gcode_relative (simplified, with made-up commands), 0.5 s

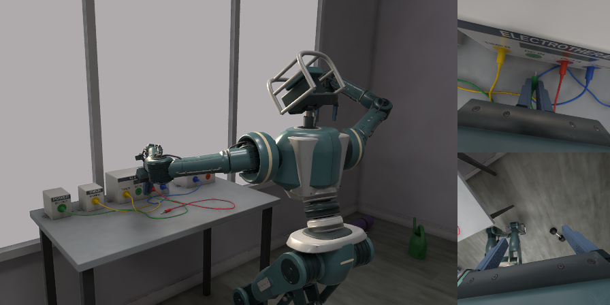R 361 -421 365, 0 0 -100, 0 -100 0, 110. L 536 455 57, 36 5 -93, 17 -98 1, 11. Base. Camera -938 896 562, 85 -49 -21, -50 -87 2

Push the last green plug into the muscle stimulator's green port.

T2 G91 G1 X2.5 Y4.4 Z-7.5 A-0.1 B0.1 C1.5 S0.5
